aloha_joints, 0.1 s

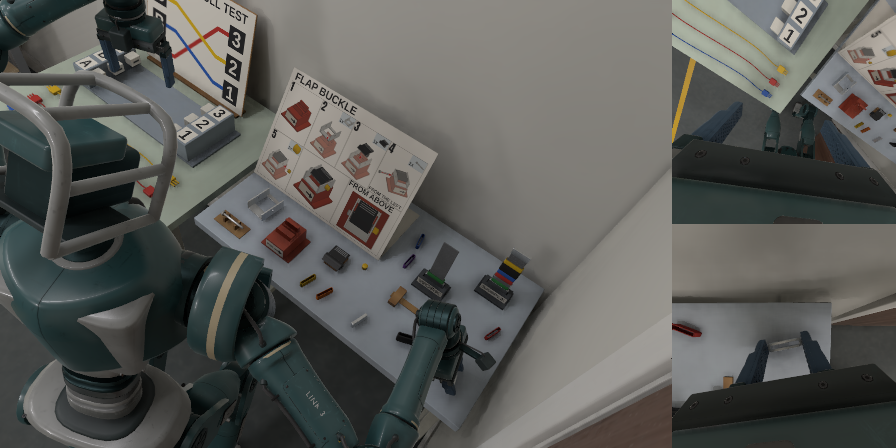R joints 112 130 -113 117 -130 91 89, 160 -636 32, -7 -42 -91, -99 16 1, 46. L joints 119 31 -81 85 115 -115 61, 433 145 361, 0 0 -100, 0 -100 0, 110. Torso joints 321. Base. Camera -277 -399 1011, 60 9 -80, 28 -95 11
[2.079, 0.540, -1.406, 1.477, 2.004, -2.013, 1.073, 1.00, 1.961, 2.262, -1.980, 2.045, -2.273, 1.594, 1.553, 0.42, 0.321, 0.000, 0.000, 0.000]

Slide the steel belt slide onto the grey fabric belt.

[2.079, 0.540, -1.406, 1.478, 2.003, -2.012, 1.073, 1.00, 1.968, 2.226, -1.839, 2.070, -2.176, 1.701, 1.434, 0.37, 0.322, 0.000, 0.000, 0.000]
